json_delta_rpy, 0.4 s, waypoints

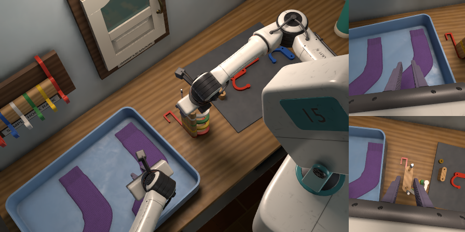R 508 -116 179, 33 -9 -94, -26 -96 0, 39. L 518 148 146, 55 -15 -82, -26 -97 0, 27. Base. Camera 98 384 1331, 33 -34 -88, -81 -59 -8

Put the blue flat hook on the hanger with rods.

{"right": {"position": {"x": -54.1, "y": 5.5, "z": 14.8}, "rotation": {"roll": -0.3, "pitch": 0.4, "yaw": -0.4}, "grip": 0.23}, "left": {"position": {"x": 0.0, "y": 0.0, "z": 0.1}, "rotation": {"roll": -0.2, "pitch": 0.1, "yaw": -0.4}}, "base": {"forward": -0.1, "left": 0.0, "turn_left": 0.0}}
